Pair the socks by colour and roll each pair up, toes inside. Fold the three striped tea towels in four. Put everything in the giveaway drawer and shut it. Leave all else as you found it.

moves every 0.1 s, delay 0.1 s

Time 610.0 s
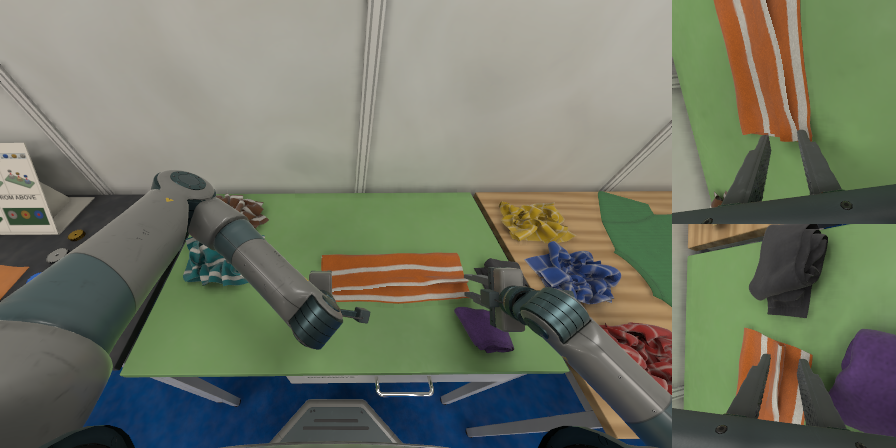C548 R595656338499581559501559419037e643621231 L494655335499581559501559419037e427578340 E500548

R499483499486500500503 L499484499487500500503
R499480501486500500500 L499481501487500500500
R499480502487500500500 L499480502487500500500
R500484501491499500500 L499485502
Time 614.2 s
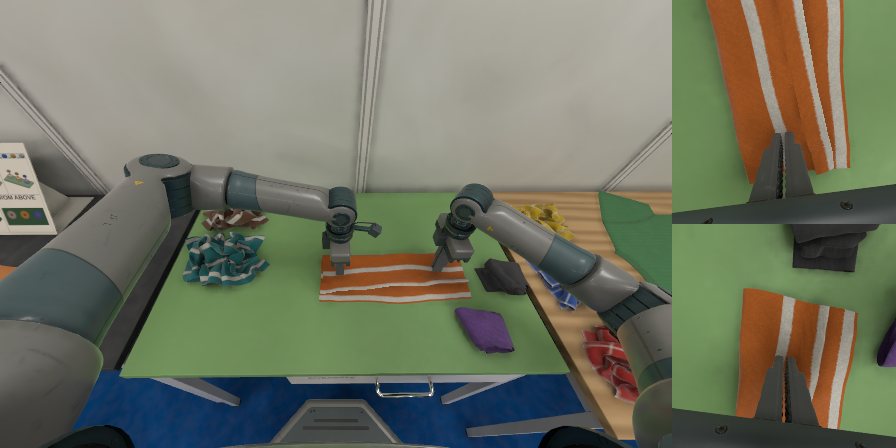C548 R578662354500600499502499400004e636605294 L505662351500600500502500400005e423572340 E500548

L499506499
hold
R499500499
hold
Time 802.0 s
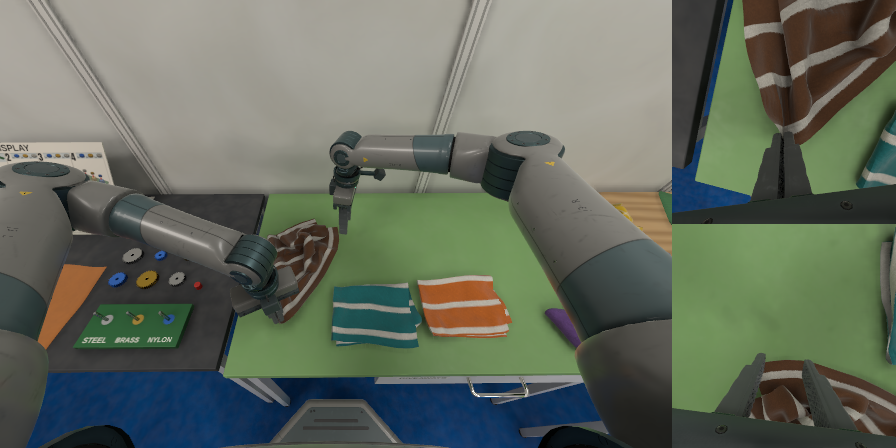C548 R508649385501600499484499401050e579562343 L466658314499600500590501544003e386566326 E500548

R482519510501484500500
R483519509500485500500 L501499499
R487519507500485500500
R491518504500485501500
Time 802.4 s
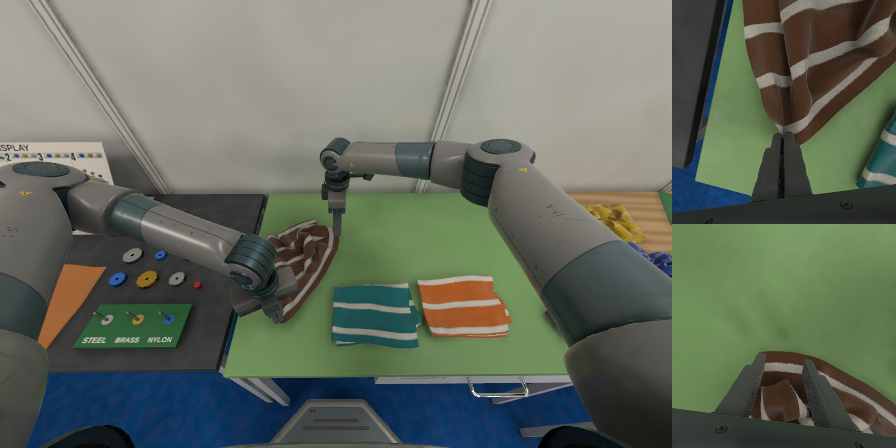C548 R503655388501600499501499400050e571567343 L466658314499600500590501544003e386566326 E500548

R495516502501489501500
R498515501
R500514500
R501513499
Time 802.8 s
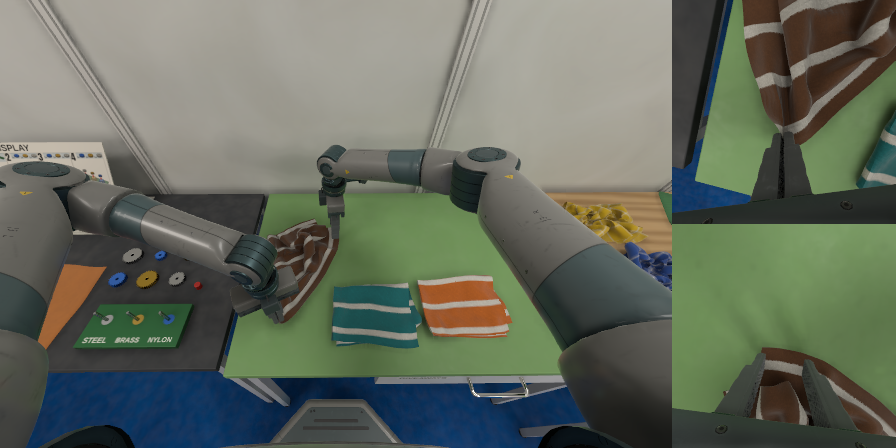C548 R501660389500600500511500401050e569570343 L466658314499600500590501544003e386566326 E500548

R501511499
R501510499
hold
hold
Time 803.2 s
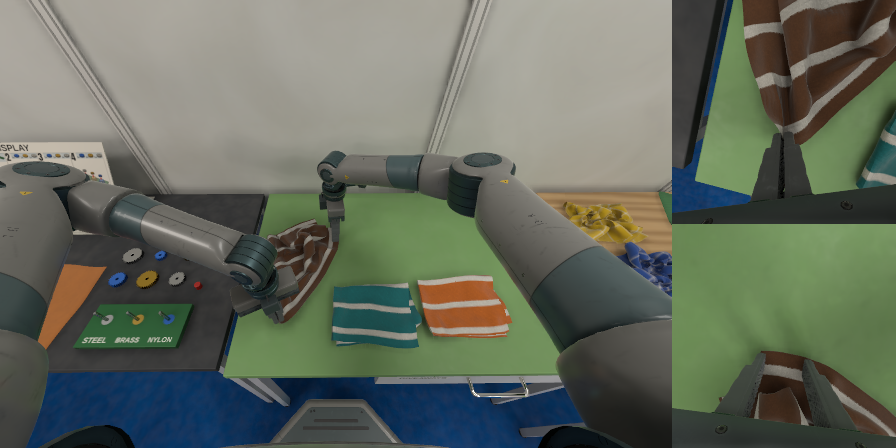C548 R501664389500600500511500401050e569572343 L466658314499600500590501544003e386566326 E500548

hold
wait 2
R500501499
R500502499
R500503499
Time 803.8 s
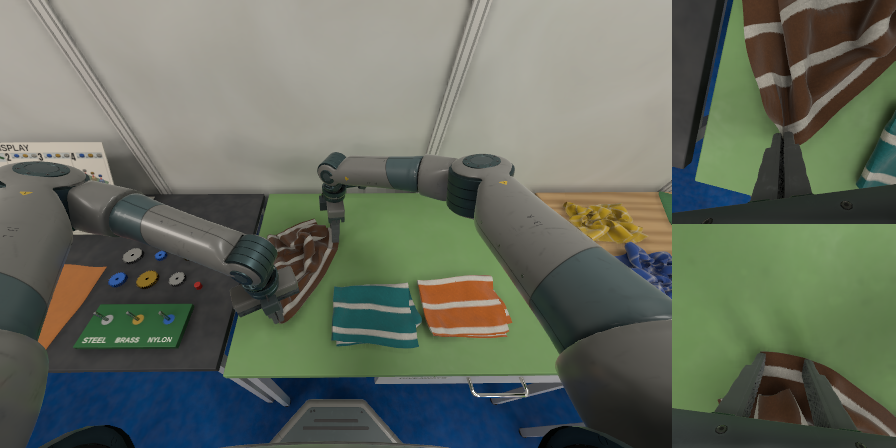C548 R501665389500600500511500401050e568573342 L466658314499600500590501544003e386566326 E500548

R501502499
R501503499
hold
hold
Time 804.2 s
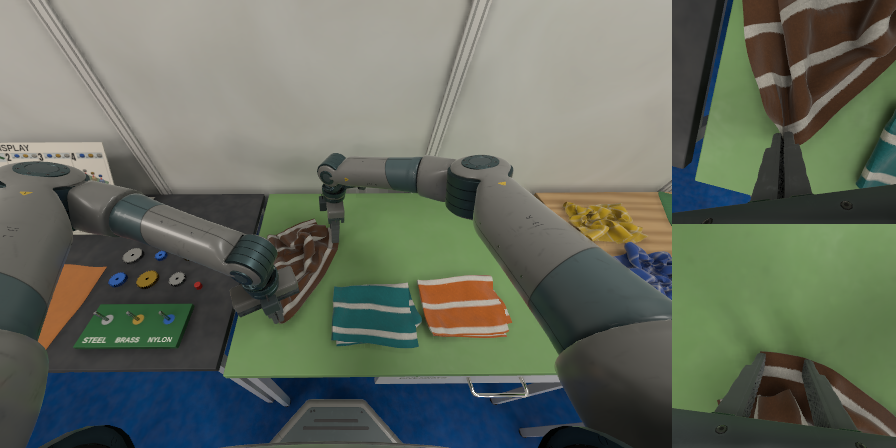C548 R501665390500600500511500401050e568573343 L466658314499600500590501544003e386566326 E500548

R501503499500500500492
R501503498
hold
R501502498
R501502498500500500495
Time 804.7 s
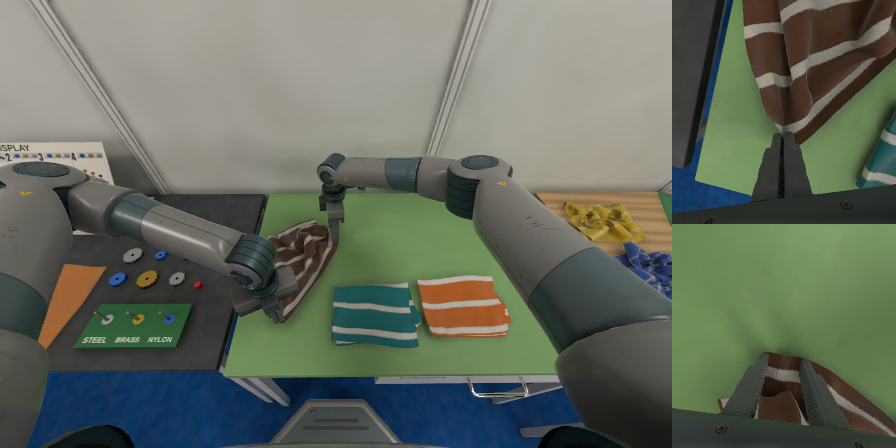C548 R501665390500600500511500401042e568573343 L466658314499600500590501544003e386566326 E500548

R501503497
R502503496500500500494
R502502495
R502502494500500500494
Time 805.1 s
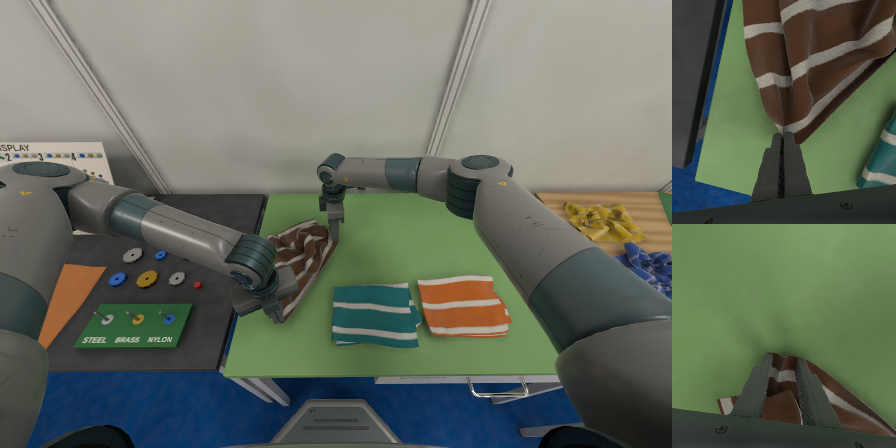C548 R501665389500600500511500401031e569573343 L466658314499600500590501544003e386566326 E500548

R502503493
R502503493500500500494
R502503492
R502503492500500500494
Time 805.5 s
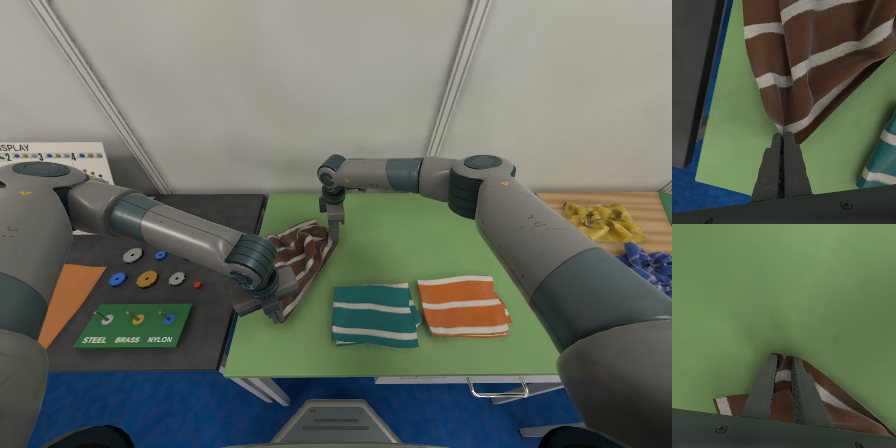C548 R501665388500600500511500401020e570573343 L466658314499600500590501544003e386566326 E500548

R502503492
R502503493500500500495
R502503493
R502503494499500500496
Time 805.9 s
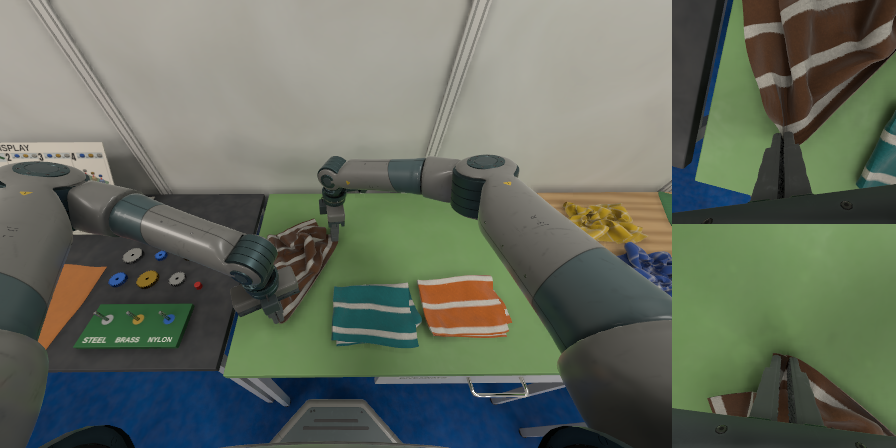C548 R501665386500600500511500401010e571573343 L466658314499600500590501544003e386566326 E500548

R502503495
R502503496
hold
R502503497
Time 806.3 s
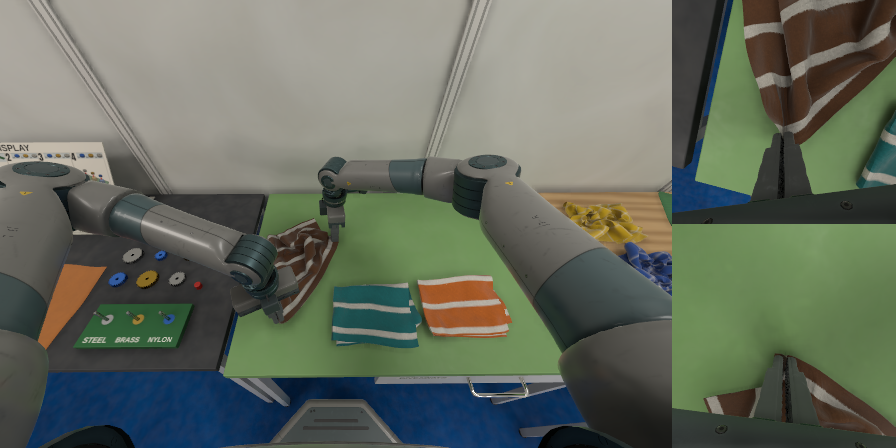C548 R501665385500600500511500401005e571573343 L466658314499600500590501544003e386566326 E500548

hold
hold
hold
hold
hold
hold
hold
hold
hold
hold
hold
hold
hold
hold
hold
hold
hold
hold
hold
R502504498
hold
R502503498
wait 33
R502497498500502499500 L501497500e499496501
R502490498500504499500 L501495501e499492502
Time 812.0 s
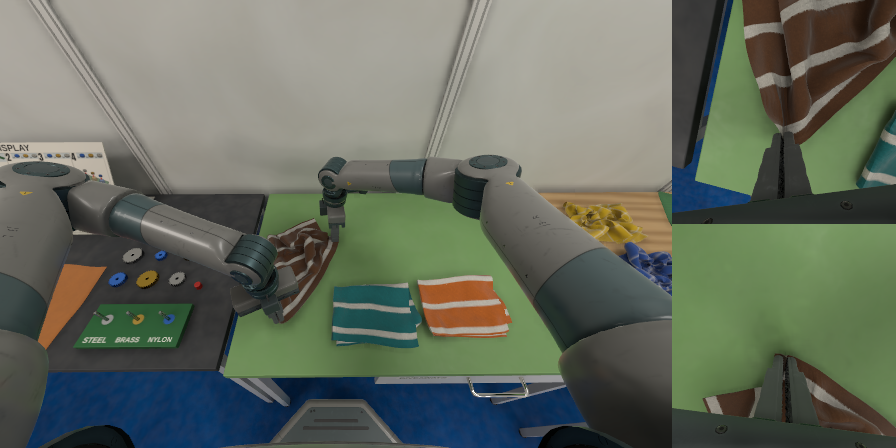C548 R501665385500600500511500401005e572573343 L466658314499600500590501544003e386566326 E500548

R502483498500505499500 L501492501
R501478499501506500495 L501489502501501499500
R502475499501510500500 L500486503501502499500
R504473499500515500500 L498483505500503500500
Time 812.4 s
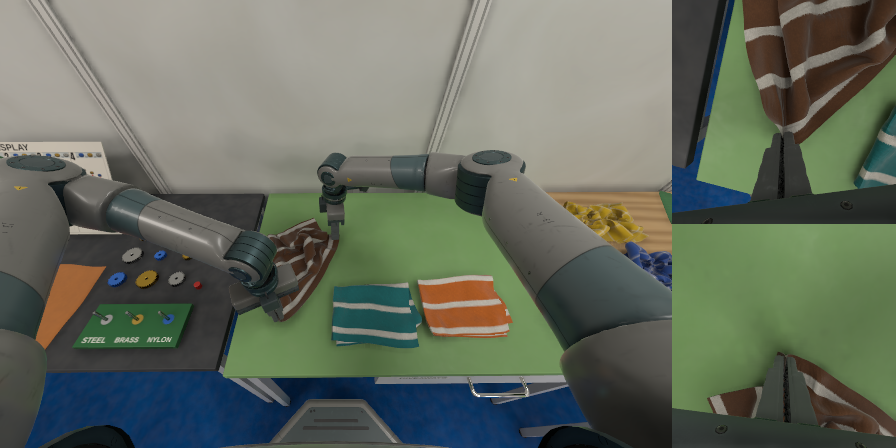C548 R502660384500600500505500400002e573569343 L466655315500600500590500544003e386563326 E500548

R507470499500519500500 L496479507500503500500
R509467498500521500500 L495475509500503500500
R513464498500522500500 L494471511500503500500
R515462497500522500500 L492468512500503501500
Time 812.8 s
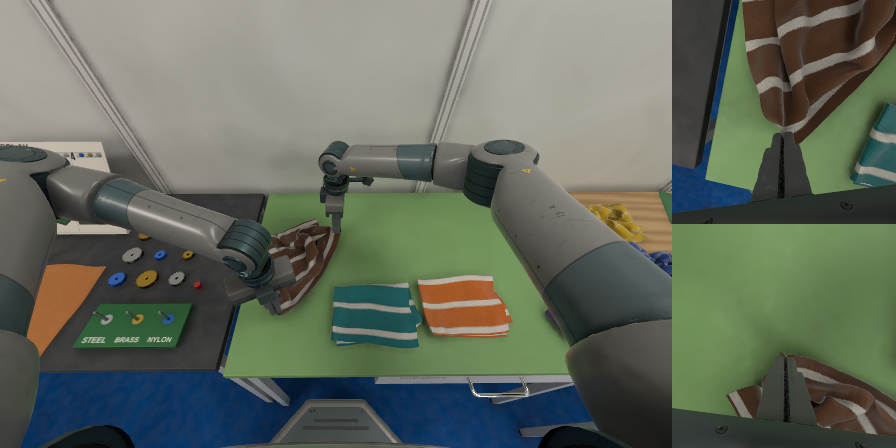C548 R504651384500600500485500401002e577563343 L465648317501600500591499541003e383556325 E500548

R517461498499522500500 L491465514500504501500
R519460498499522500500 L491463515500504501500
R520459497500522500500 L492462516500504500500e489469491
R521459497500522500500 L493462517500504500500
